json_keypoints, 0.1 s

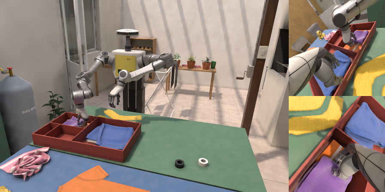R 745 -124 853, 1 -53 -85, -2 85 -53, 14, tips 16 36 135, 25 67 134, 6 67 135, -12 64 131. L 633 123 1003, -8 4 -100, -90 42 9, 34, tips 14 -26 134, 25 -76 135, 7 -76 135, -12 -77 132. Base. Camera 1932 759 1595, -90 -28 -34, -30 95 2
{"right": {"points": [743.7, -60.1, 955.0, 745.1, -138.7, 862.6, 744.4, -109.5, 844.3], "thumb": [16.2, 36.3, 134.6], "index": [24.5, 66.5, 133.7], "middle": [6.3, 67.4, 135.0], "ring": [-11.6, 64.3, 131.4]}, "left": {"points": [643.2, 118.3, 1122.6, 609.0, 134.5, 1005.6, 657.9, 111.7, 1000.6], "thumb": [14.5, -25.7, 134.0], "index": [24.7, -76.0, 135.3], "middle": [6.6, -76.2, 135.4], "ring": [-11.8, -76.8, 131.7]}, "base": [0.0, 0.0, 0.000]}

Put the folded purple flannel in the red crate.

{"right": {"points": [743.7, -59.7, 955.7, 745.1, -138.4, 863.4, 744.4, -108.8, 844.8], "thumb": [16.1, 37.2, 132.8], "index": [24.1, 70.0, 133.9], "middle": [5.8, 67.9, 133.1], "ring": [-11.6, 69.4, 131.4]}, "left": {"points": [643.3, 118.2, 1122.6, 608.8, 134.6, 1005.6, 658.1, 111.5, 1000.6], "thumb": [14.8, -25.9, 134.1], "index": [24.7, -75.9, 135.3], "middle": [6.6, -75.6, 135.3], "ring": [-11.8, -76.2, 131.6]}, "base": [0.0, -0.2, 0.000]}
